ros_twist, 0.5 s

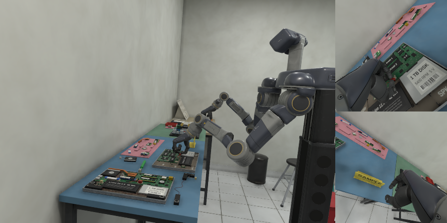R 432 -429 153, 0 1 -100, 98 -20 0, 9, tips 15 29 124, 15 64 125, 7 43 74, -10 40 66, -22 39 59. L 559 -28 26, 0 1 -100, -98 18 0, 0, tips 18 -35 106, 19 -54 108, 7 -44 68, -10 -40 60, -21 -40 55. Base. Camera 431 1204 404, 17 -98 -11, -98 -18 7

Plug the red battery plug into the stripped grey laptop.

right_twist: {linear: {x: 0.000, y: 0.000, z: 0.000}, angular: {x: 0.00, y: 0.00, z: 0.00}}
right_gripper: {position: 0.010}
right_thumb: {thumb_x: 0.000, thumb_y: 0.000, thumb_z: 0.000}
right_index: {index_x: 0.000, index_y: 0.000, index_z: 0.000}
right_middle: {middle_x: 0.000, middle_y: 0.000, middle_z: 0.000}
right_ring: {ring_x: 0.000, ring_y: 0.000, ring_z: 0.000}
right_little: {little_x: 0.000, little_y: 0.000, little_z: 0.000}
left_twist: {linear: {x: 0.012, y: -0.001, z: -0.005}, angular: {x: -0.02, y: 0.01, z: 0.23}}
left_gripper: {position: 0.000}
left_thumb: {thumb_x: 0.000, thumb_y: 0.000, thumb_z: 0.000}
left_index: {index_x: 0.000, index_y: 0.000, index_z: 0.000}
left_middle: {middle_x: 0.000, middle_y: 0.000, middle_z: 0.000}
left_ring: {ring_x: 0.000, ring_y: 0.000, ring_z: 0.000}
left_little: {little_x: 0.000, little_y: 0.000, little_z: 0.000}
cmd_vel: {linear: {x: 0.000, y: 0.000}, angular: {z: 0.000}}
